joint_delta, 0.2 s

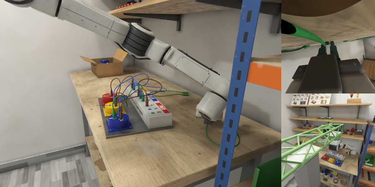R joints -7 66 107 44 -26 -80 63, 976 -16 18, 50 69 -53, -81 59 0, 17. Torso joints 603. Base. Camera 489 -650 387, 26 91 -33, 96 -28 -1

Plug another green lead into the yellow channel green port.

R500498499496500506501483 B500500500
